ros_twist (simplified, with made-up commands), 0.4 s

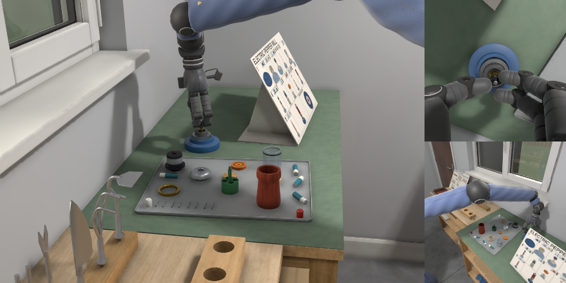R 355 -1133 73, -4 5 -100, 23 97 4, 6, tips 0 -17 159, 15 14 160, -15 9 159. Base. Camera 1051 274 647, -43 -82 -37, -88 48 -3

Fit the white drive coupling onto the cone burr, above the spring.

twist: {linear: {x: 0.085, y: 0.040, z: 0.073}, angular: {x: 0.00, y: 0.00, z: 0.00}}
gripper: {position: 0.021}
thumb: {thumb_x: 0.000, thumb_y: -0.009, thumb_z: 0.000}
index: {index_x: 0.000, index_y: 0.011, index_z: 0.000}
middle: {middle_x: 0.000, middle_y: 0.021, middle_z: 0.003}
cmd_vel: {linear: {x: 0.000, y: 0.000}, angular: {z: 0.000}}
